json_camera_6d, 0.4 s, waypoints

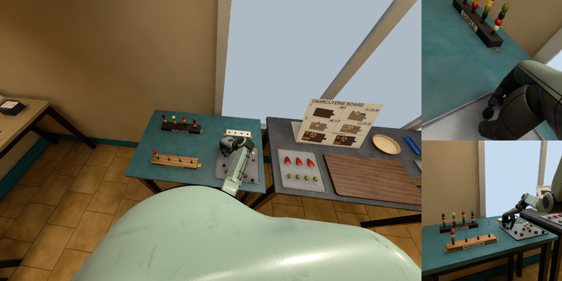R 87 79 1035, -13 61 78, -44 -74 51, 17, tips 19 31 149, 20 82 150, 8 52 90, -13 48 79. Base. Camera 927, 0 -56 -83
{"arm": {"position": [0.087, 0.079, 1.035], "rotation": [-0.891, 0.278, -0.359, -0.436, -0.743, 0.507], "gripper": 0.017, "thumb": [0.019, 0.031, 0.149], "index": [0.020, 0.082, 0.150], "middle": [0.008, 0.052, 0.090], "ring": [-0.013, 0.048, 0.079]}, "base": [0.000, 0.000, 0.000]}

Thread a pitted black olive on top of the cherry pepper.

{"arm": {"position": [0.087, 0.080, 1.036], "rotation": [-0.891, 0.278, -0.359, -0.436, -0.743, 0.507], "gripper": 0.006, "thumb": [0.019, 0.040, 0.149], "index": [0.021, 0.073, 0.150], "middle": [0.008, 0.052, 0.089], "ring": [-0.013, 0.048, 0.079]}, "base": [0.000, 0.000, 0.000]}
